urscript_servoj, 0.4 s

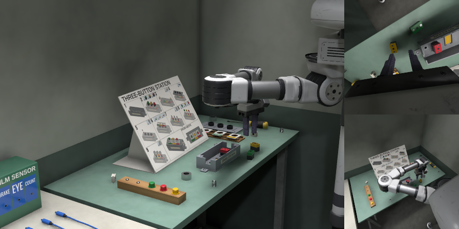R joints -51 92 92 139 90 88 106, 542 -100 85, 0 1 -100, 24 97 1, 38. Torso joints 634. Camera -209 1552 675, 54 -80 -28, -83 -56 -1
servoj([-0.8871, 1.6087, 1.6042, 2.4212, 1.5665, 1.5275, 1.8497])
rq_move(168)
set_torso([0.634])

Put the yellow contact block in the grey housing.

servoj([-0.8070, 1.5805, 1.6743, 2.4270, 1.6385, 1.4958, 1.8115])
